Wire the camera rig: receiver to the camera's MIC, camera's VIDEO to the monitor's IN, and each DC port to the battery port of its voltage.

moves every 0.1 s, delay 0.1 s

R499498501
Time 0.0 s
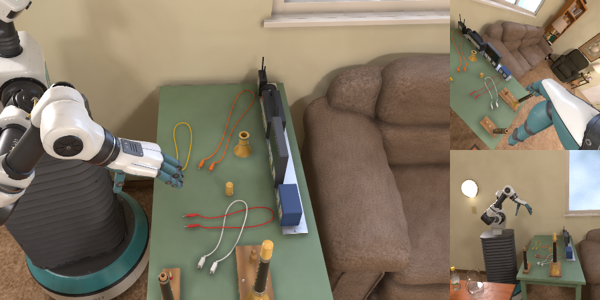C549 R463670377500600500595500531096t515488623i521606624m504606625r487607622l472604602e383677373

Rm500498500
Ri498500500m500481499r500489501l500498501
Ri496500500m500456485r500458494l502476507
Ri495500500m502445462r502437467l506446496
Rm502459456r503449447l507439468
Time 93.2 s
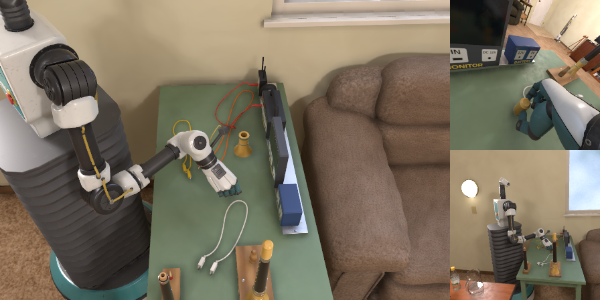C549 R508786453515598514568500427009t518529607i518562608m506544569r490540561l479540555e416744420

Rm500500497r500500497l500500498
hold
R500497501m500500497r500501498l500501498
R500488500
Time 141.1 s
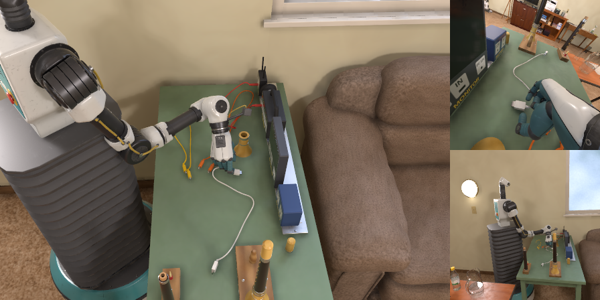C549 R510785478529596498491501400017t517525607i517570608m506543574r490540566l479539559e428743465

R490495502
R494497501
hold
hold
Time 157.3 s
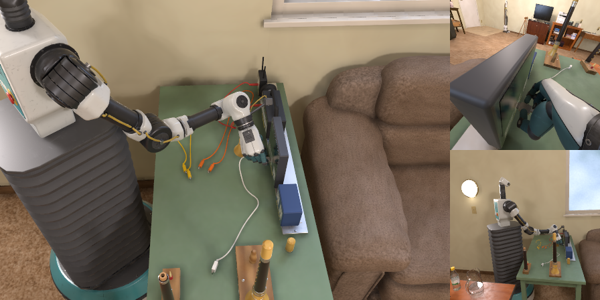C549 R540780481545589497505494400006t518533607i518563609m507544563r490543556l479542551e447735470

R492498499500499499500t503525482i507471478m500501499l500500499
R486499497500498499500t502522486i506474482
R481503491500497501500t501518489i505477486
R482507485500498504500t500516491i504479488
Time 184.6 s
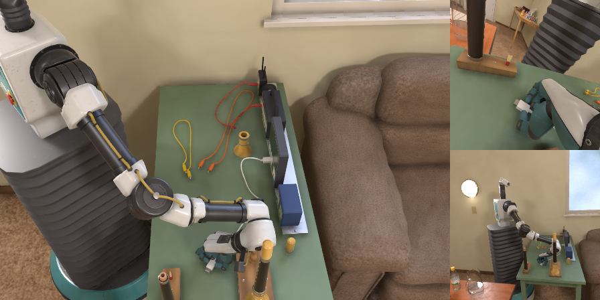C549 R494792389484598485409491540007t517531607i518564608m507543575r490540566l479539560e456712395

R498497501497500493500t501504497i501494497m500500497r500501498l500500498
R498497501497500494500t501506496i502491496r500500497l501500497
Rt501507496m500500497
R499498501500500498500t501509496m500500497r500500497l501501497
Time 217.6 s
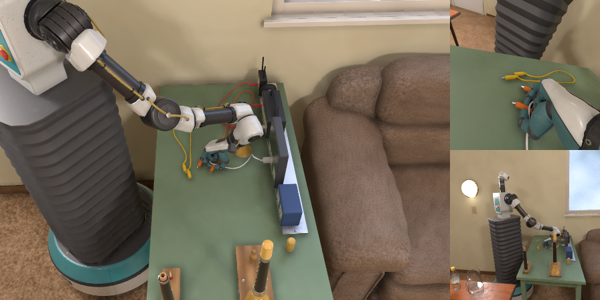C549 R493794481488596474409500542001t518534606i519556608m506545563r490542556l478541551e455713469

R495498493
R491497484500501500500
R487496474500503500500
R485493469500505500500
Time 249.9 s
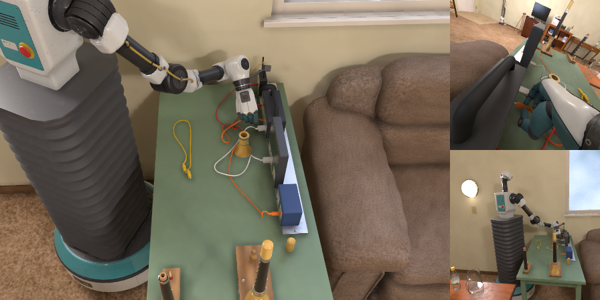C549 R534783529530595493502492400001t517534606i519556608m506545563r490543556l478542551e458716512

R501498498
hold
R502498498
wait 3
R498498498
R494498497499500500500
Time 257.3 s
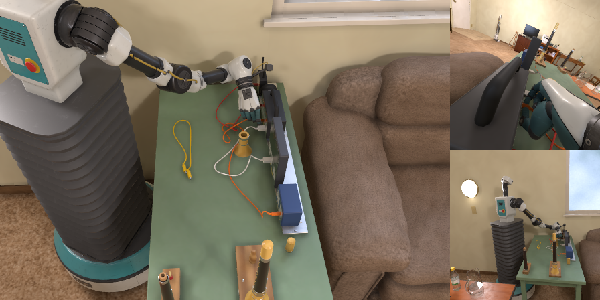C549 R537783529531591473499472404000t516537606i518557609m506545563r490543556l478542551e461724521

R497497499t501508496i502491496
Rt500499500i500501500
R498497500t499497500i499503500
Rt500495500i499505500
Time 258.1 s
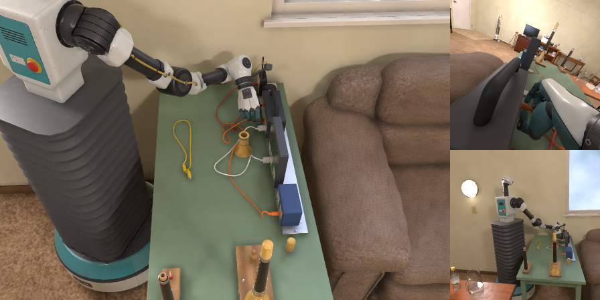C549 R537783529531591473499472404010t517530607i518564608m506545568r490541559l478541554e460725519

Ri500499500m500499504l500500503
Rm500499504r500500502l500500502
Rm500500502r500500502
Rm500500501r500500502
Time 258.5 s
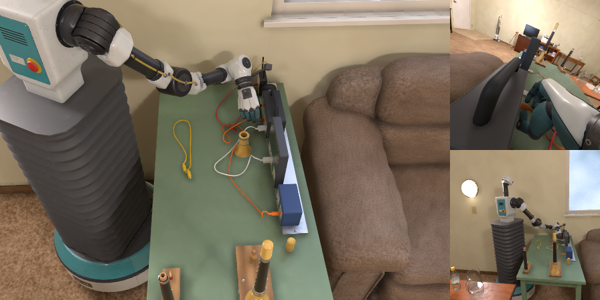C549 R536783529531591473499472404008t518531606i518564608m507544574r490540563l478540558e460725519

Rr500500502l500500501
R499495499r500500502
R499488499r500500502e501490500
R499480500l501499501e501480501
R499473500e501473501
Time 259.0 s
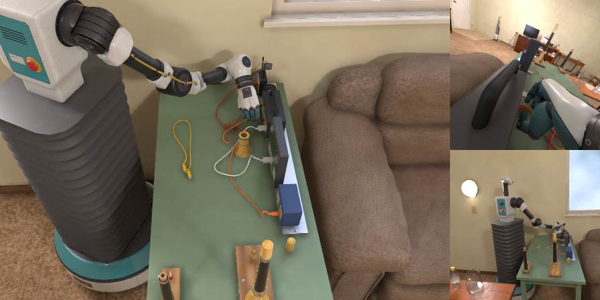C549 R537777529531591473499472404008t518531606i518564608m507544574r490540566l479539559e460722519

R498473499e501474501
R498477499e501475501
R499484499e501477504
hold
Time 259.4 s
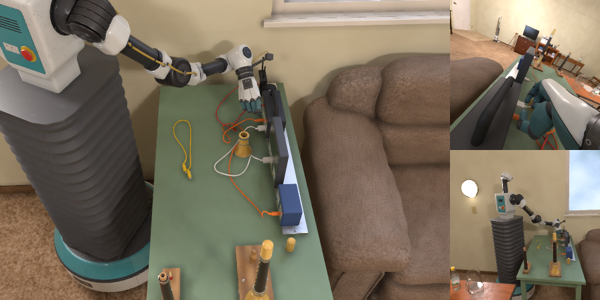C549 R537769529531591473499472404008t518531606i518564608m507544574r490540566l479539560e460713519

hold
hold
hold
hold
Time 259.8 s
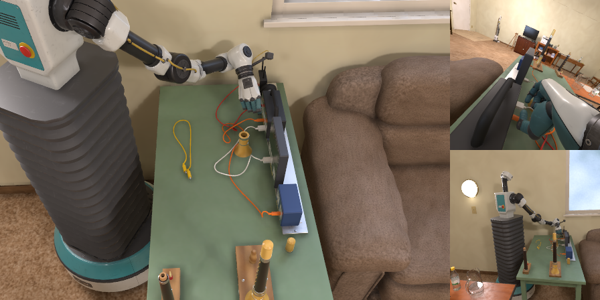C549 R537770529531591473499472404008t518531606i518564608m507544574r490540566l479539560e460712520

R494495500499495503500t500498500i500501500
R489493500498489506500
R483492499496482511500
R481493497495478514500
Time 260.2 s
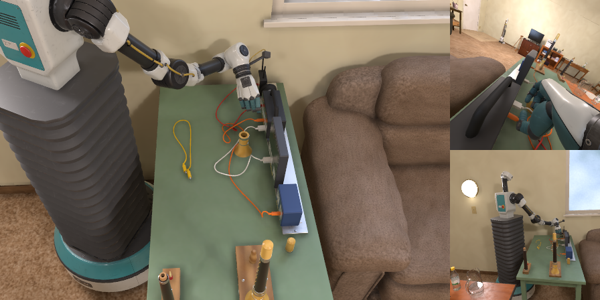C549 R533768529527593475515470406010t518529606i518565608m507544574r490540566l479539560e457716513

R480495496495475517500
R480495495496474517500
R481495495496474518500
R482496495495474518500
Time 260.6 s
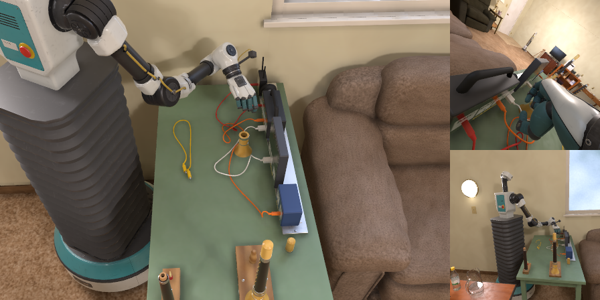C549 R525767527513596476554473420010t518529606i518565608m507544574r490540566l479539560e451722499

R485497496495473518500
R486498497495473518500
R488498497495473518500
R489499498495473518500
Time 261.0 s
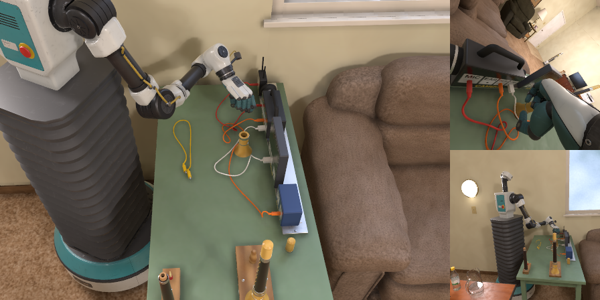C549 R519767525498596471585486448010t518529606i518565608m507544574r490540566l479539560e449724488

R490499498495473517500
R491499499496473517500
R492499499496473516500
R492499500496472516500
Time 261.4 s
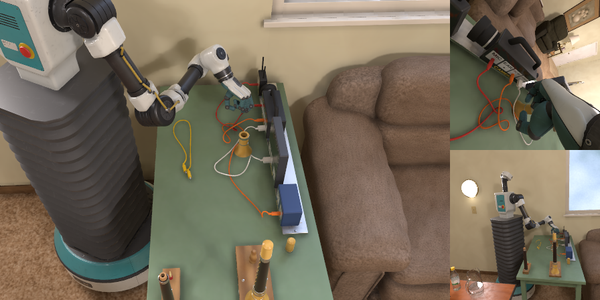C549 R514767524488591461599509489010t518529606i518565608m507544574r490540566l479539560e450722480

R492500500495472516500
R493500500495471516500
R493500500496471515500
R493499500497471515500
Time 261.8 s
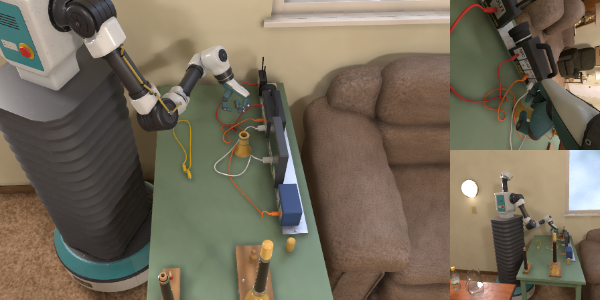C549 R512767524486586450591531528010t518529606i518565608m507544574r490540566l479539560e453719473

R493499499497472514500
R493500499497474513500
R494499500497479511500
R495499500498485508500
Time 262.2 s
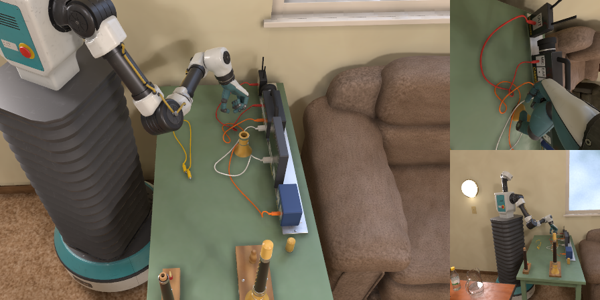C549 R510767523490582443572545552010t518529606i518565608m507544574r490540566l479539560e457716468

R497498500499491504500
hold
hold
R499499501
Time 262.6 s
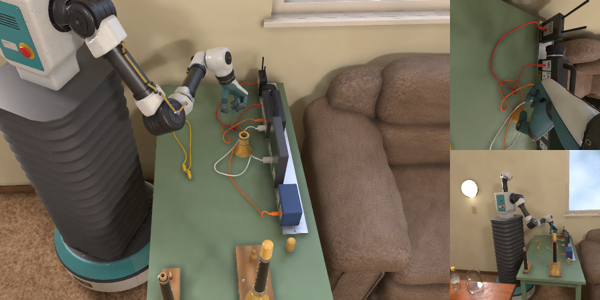C549 R509767523492581442566548557010t518529606i518565608m507544574r490540566l479539560e458715467

hold
R498500501500498502500
R497501501499492505500
R495501500498485508500
R492500499498478511500
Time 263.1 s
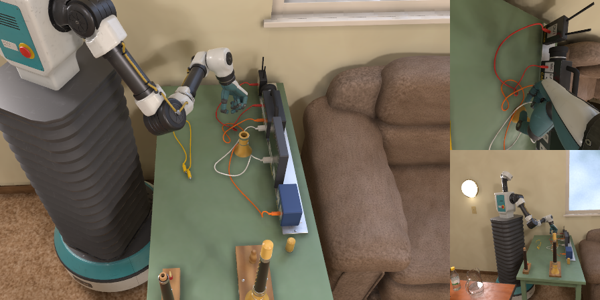C549 R508768523493579440557553563010t518529606i518565608m507544574r490540566l479539560e459714467

R489499497498474513500
R488499495498471514500
R487498494498471514500
R485499494499470515500
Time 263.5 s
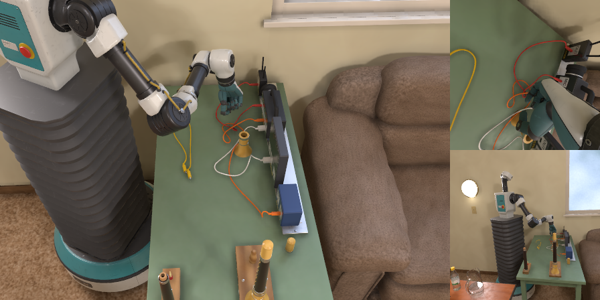C549 R504768520504577437512563577010t518529606i518565608m507544574r490540566l479539560e463710463

R484499493499470515500
R484499491499471515500
R482500489499471515500
R481501488499471515500
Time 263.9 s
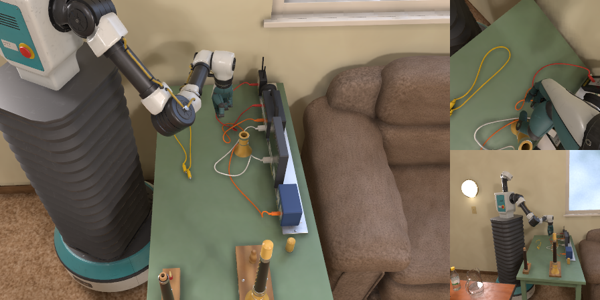C549 R497769516514578440467561572010t518529606i518565608m507544574r490540566l479539560e467705459

R481501486500471515500
R481502484500471516500
R480503483501471516500
R479505481501471516500
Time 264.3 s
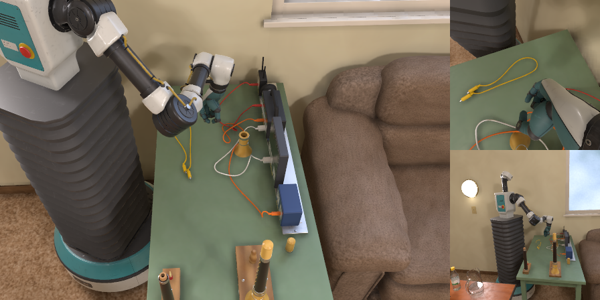C549 R490770510520583448429549550010t518529606i518565608m507544574r490540566l479539560e468702455

R479506479502472516500
R479507476502471517500
R479508473502471517500
R479510471503472517500
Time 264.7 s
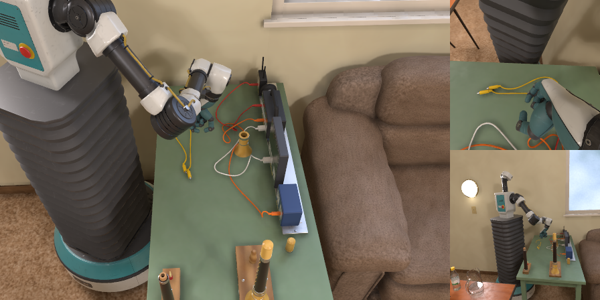C549 R481774500520589459406529517010t518529606i518565608m507544574r490540566l479539560e467700451

R479511469503474516500
R481512468503475515500
R483511470502478514500
R486509473502482512500
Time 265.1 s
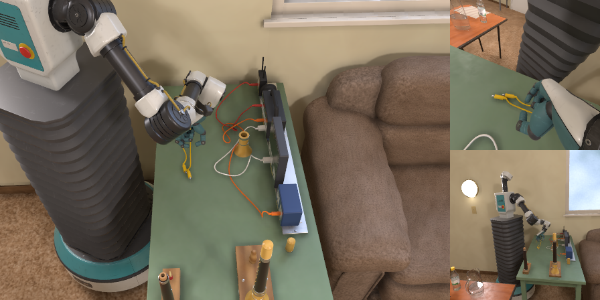C549 R473779487513594468401509485010t518529606i518565608m507544574r490540566l479539560e463699446

R488507478502486510500
R491505484501489507500
R495502491500494504500
R498500497500497502500
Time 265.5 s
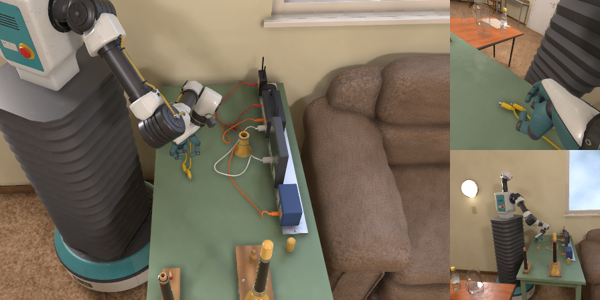C549 R470782481509595471404501473010t518529606i518565608m507544574r490540566l479539560e460699443

hold
hold
R499499501
hold
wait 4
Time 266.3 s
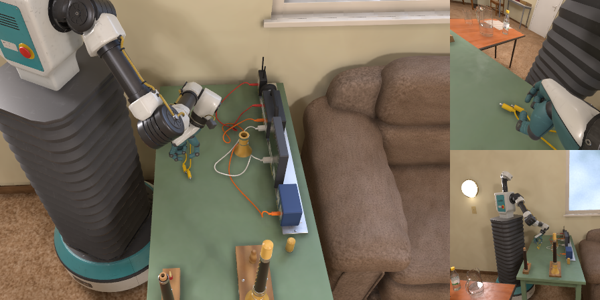C549 R470782481508595471404500472010t518529606i518565608m507544574r490540566l479539560e460699443

R501499502
R501499503
hold
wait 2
R504506488500501500500t500502500i500497499
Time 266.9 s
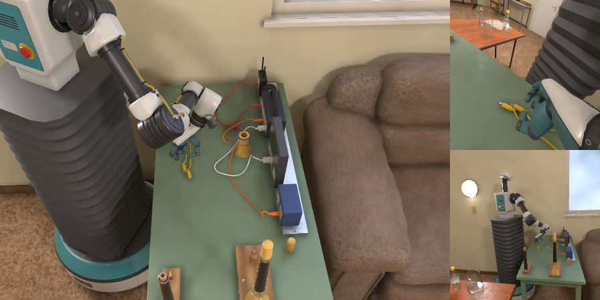C549 R471782482508595471404500472010t518529606i518565608m507544574r490540566l479539560e460699443

R507512477t500508497i501492496m500500498r500500498l500501498
R507517474500501500500t500504499i501496498m500499500r500500499l500500499
R505517482t501509496i502492496m500500498r500500498l500500498
R502516490t500497502i499504502m500500502r500500501l500500501
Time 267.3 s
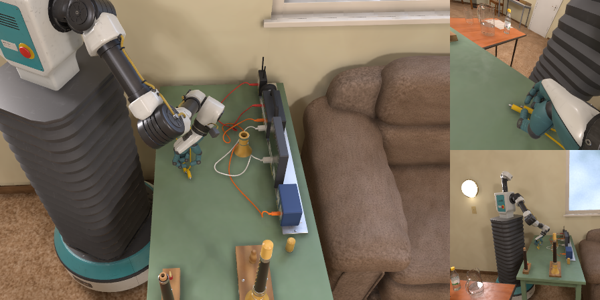C549 R473788473508596471404500473002t518534604i519559605m507543573r490540565l479539558e459698441

R501512496
R500509500
R500506501
R499502503
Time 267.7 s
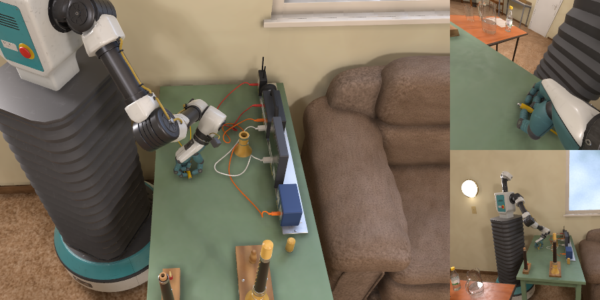C549 R474793471508596471404500473007t518532606i518563607m507544574r490540566l479539559e456702443

R499500504
R498499507
R497499507
R497498507
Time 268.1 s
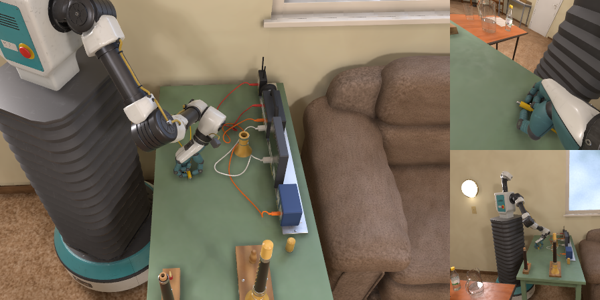C549 R473794473508596472404500473007t518531606i518563607m507544574r490540566l479539559e454704444

R498498505
hold
hold
hold
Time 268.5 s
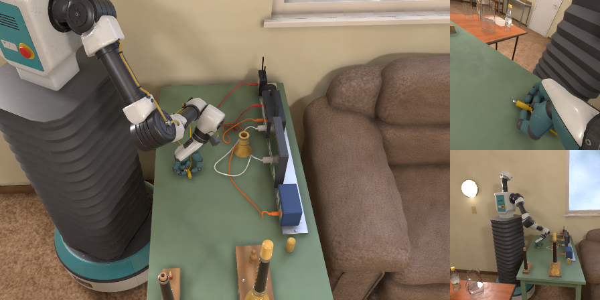C549 R473793474508596472404500473007t518531606i518563607m507544574r490540566l479539559e454705445

Rt500505500i501496501
hold
Ri501495500
Ri500495500
Rt500498499i500498499
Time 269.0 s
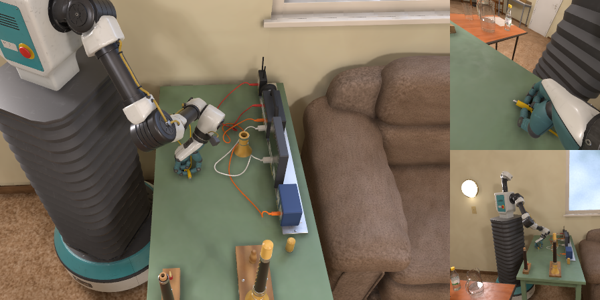C549 R473793474508596472404500473001t518535607i519559608m507544574r490540566l479539559e454705445

R500499501t500500498i500497498m500500498r500500499l500500499
R500500501t501503497i501496497m500500497r500500497l501500497
Rm500500497
R499500502t501505499i501496499m500500497r500500497
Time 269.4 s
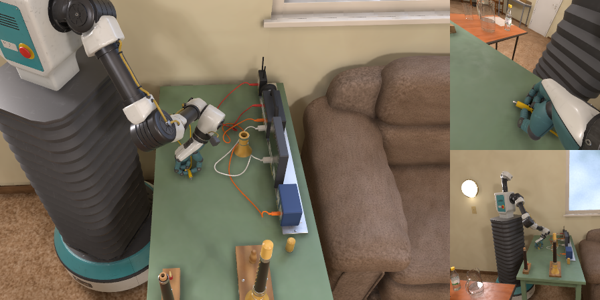C549 R473794474508596472404500473001t518535605i519557607m507544572r490540564l479539557e454705445

Rt500504499m500500497r500500497l500500498
Rm500500497l500500498
R500500501t500504499i500496498m500500497r500500497l500500498
Rm500500497r500500497l500501498
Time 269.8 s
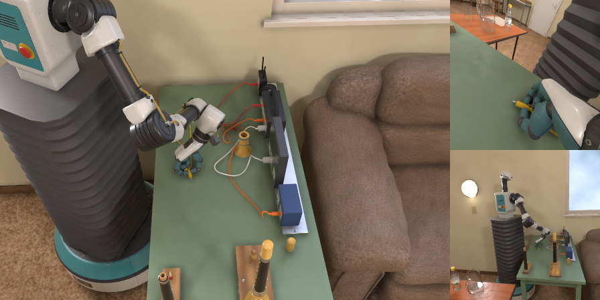C549 R473794474508596471404500473000t518535605i519557608m507544569r490540561l479539555e454705445

hold
R499499501m500500497r500501498l500501498
hold
hold
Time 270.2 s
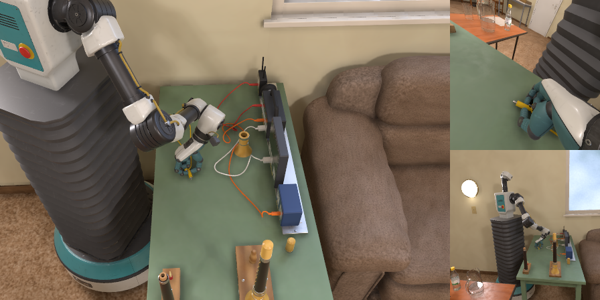C549 R473794474508596472404500473000t518535605i519557607m507544565r491541558l479541552e454705445

Rm500501498r499501499l500501499
hold
R500493501500501499500
R501483502499502499500r500501499
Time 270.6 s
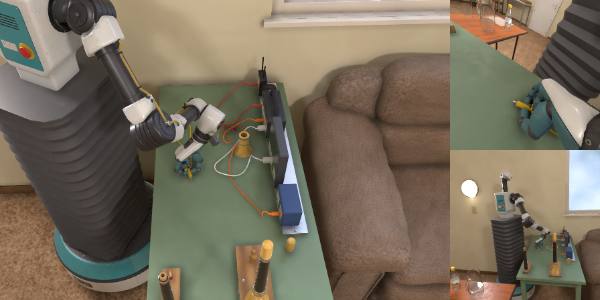C549 R473794474508596472404500474001t518535606i519557607m507545563r490541557l478542551e454704444

R504476502496508496500
R508475502491517493500
R510477502488525490500
R510479503486528489500
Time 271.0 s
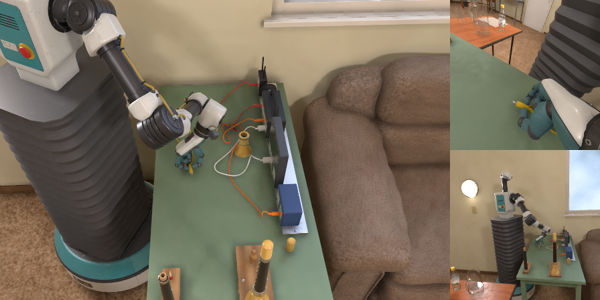C549 R475785474510592463401506489001t518535606i519557607m507545563r490542556l478542551e464695442

R510482504485528489500
R509483507486528489500
R510485510487527489500
R510486512488526490500
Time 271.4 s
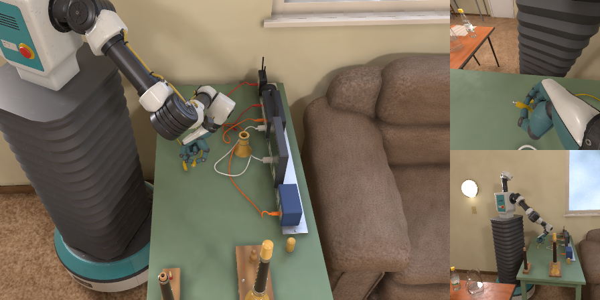C549 R479778475504582442406523525001t518535606i519557607m507545563r490542556l478542551e472687444

R509489513490523491500
R508490513493519492500
R505493511495514493500
R504494508496510495500
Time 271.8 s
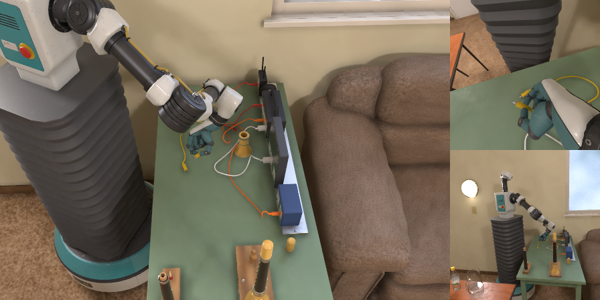C549 R483773480494573432422539549001t518535606i519557607m507545563r490542556l478542551e476684446

R502496505498506497500
Rt500505498i501495498r500501500
hold
hold
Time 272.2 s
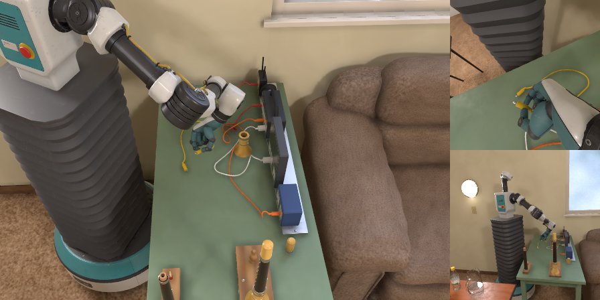C549 R484773481492572431426542553000t517535606i519557608m507545563r490543556l478542551e477683446

hold
hold
B500500495
B500500483
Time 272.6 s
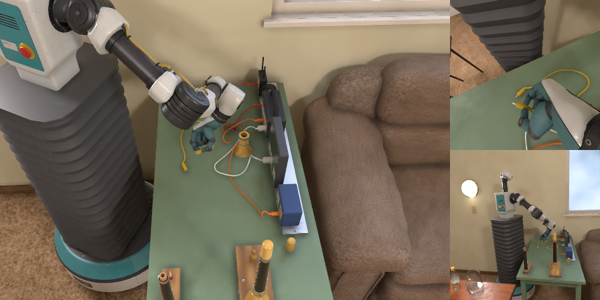C549 R484773481492572431426542553000t517535606i519557608m507545563r490543556l478542551e476683446

B500500466
B500500451
B500500440
B500500433
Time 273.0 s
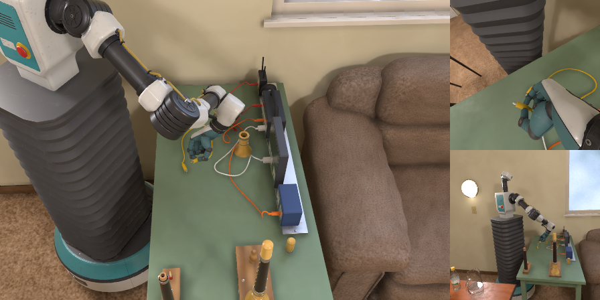C549 R478773464481572434435542564000t517535606i519557608m507545563r490543556l478542551e467683433

B500500431
B500500436
B500500444
B500500458
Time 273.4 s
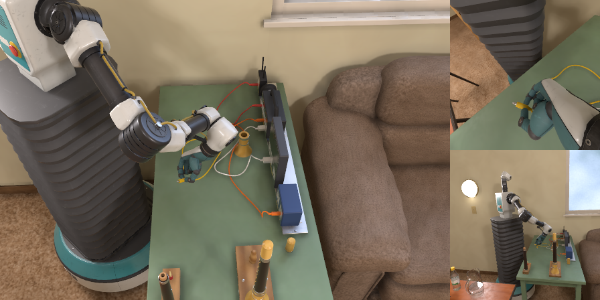C549 R468773445469572438448542575000t517535606i519557608m507545563r490543556l478542551e451683416

B500500472
hold
hold
B500500500
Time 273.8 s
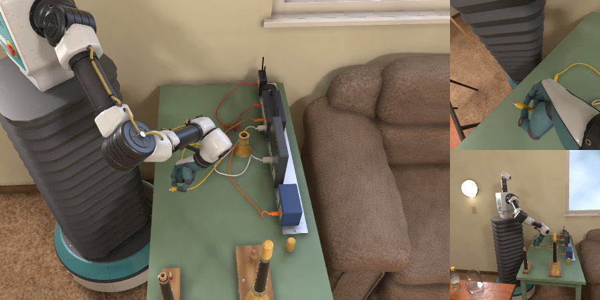C549 R466773442467572439451542576000t517535606i519557608m507545563r490543556l478542551e446683413

hold
R500498500
R506496499497505500500
R515493497494510500500
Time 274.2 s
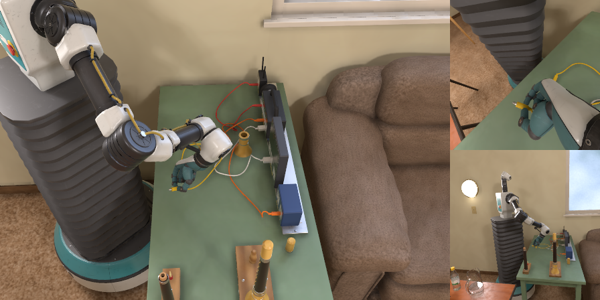C549 R467772442466572439452543577000t517535606i519557608m507545563r490543556l478542551e447683413

R527490495491518499500
R536488494490523499500
R537487495488527497500
R532488497487528494500
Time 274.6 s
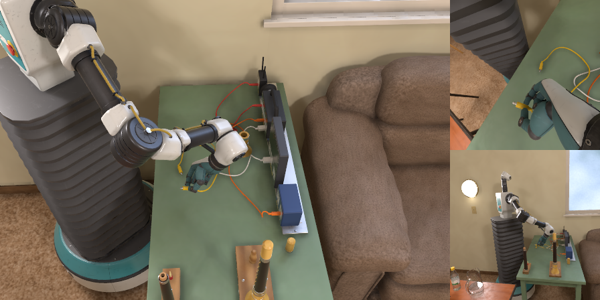C549 R479768439449564443477554581000t517535606i519557608m507545563r490543556l478542551e452683416

R527490499486528492500
R523492500487528491500
R521493502487528491500t502505498
R520494503488528492500
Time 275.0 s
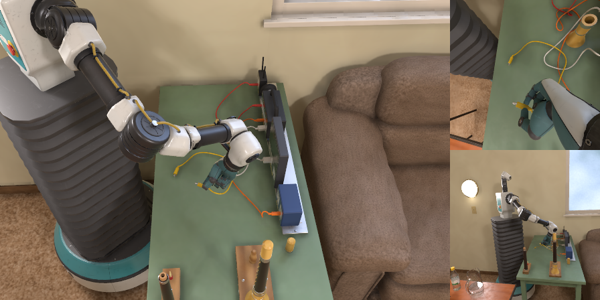C549 R490765440434561456520570568000t517535606i519557608m507545563r490543556l478542551e456677416

R520495505489529492500
R520495506490529492500
R519496507490529492500
R519496507491530493500
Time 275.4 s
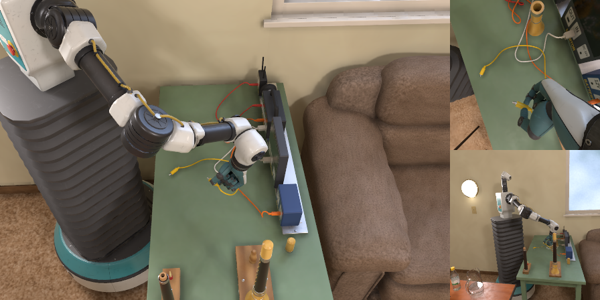C549 R497764442427563474547575547000t518535606i519557608m507545563r490543556l478542551e458673416

R519496508492531493500
R519497509493531493500
R518498510494531494500
R517499510495532494500
